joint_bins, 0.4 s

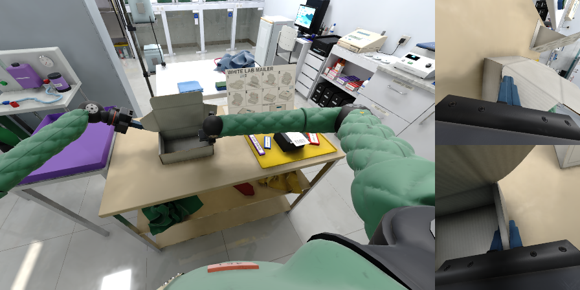R joints 69 44 -90 120 -143 78 -100, 724 -118 847, 53 0 -85, 1 -100 0, 10. L joints 52 51 -57 101 111 -60 31, 773 169 945, 3 -82 -57, -3 -57 82, 0. Torso joints 686. Base. Head -14 47. Camera 137 -17 1444, 66 -17 -74, -24 -97 0

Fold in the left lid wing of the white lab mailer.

127 127 127 126 127 127 128 0 128 128 128 127 128 128 128 5 128 128 128 128 128 128
